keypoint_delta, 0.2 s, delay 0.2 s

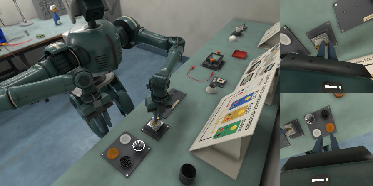R -149 513 394, 24 94 -24, -71 1 -70, 24. L 65 602 508, -1 100 -1, 97 1 22, 10. Base. Camera 671, -2 66 75, 100 3 0

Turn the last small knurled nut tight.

R500500500 L500500499493500534507500469 B500500500
